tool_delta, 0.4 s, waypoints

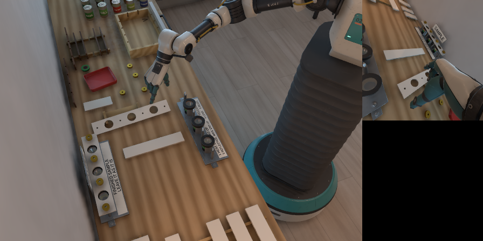R -89 1041 921, -1 100 -1, -54 -2 -84, 71, tips 15 -12 123, 15 105 124, 6 43 75, -10 40 66, -21 39 60. Base. Camera 1158, 0 80 60, 100 0 0

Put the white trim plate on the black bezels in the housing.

R500500500500500500499t500500500i500501499m500500500r500500500l501500500 B454435561
